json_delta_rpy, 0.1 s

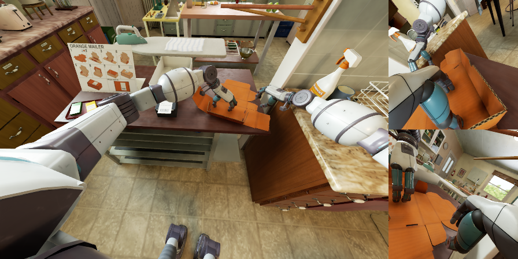R 906 -187 51, 29 27 -92, 71 59 39, 38, tips 22 29 153, 30 86 155, 6 87 154. L 804 34 23, 18 -1 -98, -2 100 -2, 75, tips 20 -8 153, 29 -103 154, 6 -105 154. Base. Head 18 55. Camera 173 22 624, 55 18 -82, 31 -95 0

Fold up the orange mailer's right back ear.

{"right": {"position": {"x": 0.4, "y": 0.1, "z": -2.3}, "rotation": {"roll": 0.0, "pitch": -0.2, "yaw": 0.2}}, "left": {"grip": 0.61}}
